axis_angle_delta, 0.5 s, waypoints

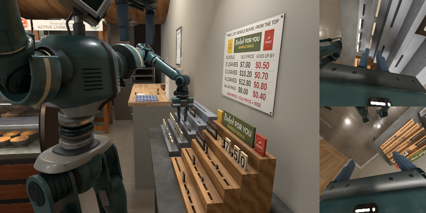R 301 -81 1343, 0 0 -100, 0 100 0, 110. L 229 484 978, 1 0 -100, 87 50 0, 22. Base. Camera 571 -542 1288, -41 89 -22, 91 42 0

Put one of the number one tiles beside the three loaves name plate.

right position: 0.0 0.0 0.0
left position: -3.6 4.2 -3.5; rotation: -0.63 0.78 0.00 0.4
